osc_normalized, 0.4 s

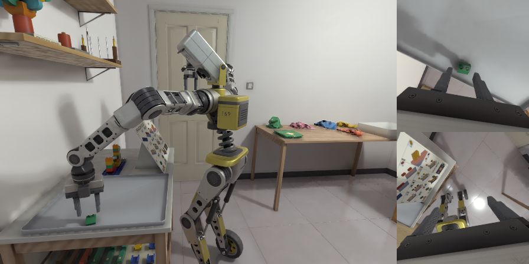R 345 -205 466, 0 0 -100, 0 -100 0, 110. L 197 646 56, 0 0 -100, -55 -83 0, 48. Base. Camera -447 936 503, 52 -82 -25, -84 -54 1

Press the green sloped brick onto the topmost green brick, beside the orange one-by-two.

[0.000, 0.000, 0.000, 0.000, 0.000, 0.000, -1.00, -0.015, -0.001, -0.173, 0.000, -0.001, -0.014, 0.12, 0.000, 0.000, 0.000]
